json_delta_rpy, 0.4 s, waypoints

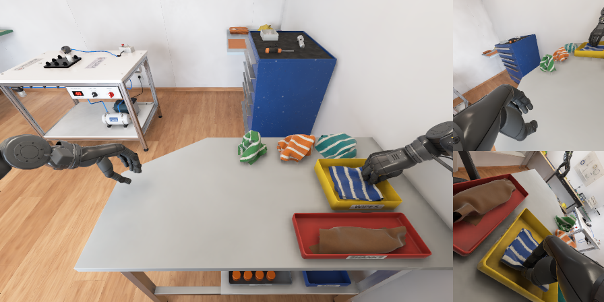R 524 -489 39, 13 -4 -99, 2 100 -3, 0, tips 13 36 125, 17 50 125, 3 52 126, -13 47 121, -28 49 110. L 469 267 142, -5 -39 -92, -89 43 -14, 22, tips 15 -28 124, 21 -66 125, 4 -65 125, -13 -66 122, -27 -68 109. Base. Head 0 40. Camera 103 0 573, 73 0 -68, 0 -100 0

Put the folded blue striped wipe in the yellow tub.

{"right": {"position": {"x": 0.1, "y": -0.8, "z": -5.2}, "rotation": {"roll": -0.1, "pitch": -0.2, "yaw": 0.0}, "thumb": {"thumb_x": 4.2, "thumb_y": 25.5, "thumb_z": -9.7}, "index": {"index_x": 2.6, "index_y": -12.6, "index_z": -4.7}, "middle": {"middle_x": 1.0, "middle_y": -5.6, "middle_z": -2.8}, "ring": {"ring_x": 0.0, "ring_y": -0.1, "ring_z": 0.0}, "little": {"little_x": 0.2, "little_y": 0.5, "little_z": 0.0}}, "left": {"position": {"x": -0.2, "y": 0.2, "z": 0.1}, "rotation": {"roll": -0.1, "pitch": 0.0, "yaw": 0.0}, "thumb": {"thumb_x": 0.1, "thumb_y": 0.5, "thumb_z": 0.1}, "index": {"index_x": -0.1, "index_y": -0.8, "index_z": -0.1}, "middle": {"middle_x": 0.0, "middle_y": 0.1, "middle_z": 0.0}, "ring": {"ring_x": 0.1, "ring_y": 0.6, "ring_z": -0.1}, "little": {"little_x": -0.3, "little_y": 0.1, "little_z": 0.2}}, "base": {"forward": -0.1, "left": 0.0, "turn_left": 0.0}}
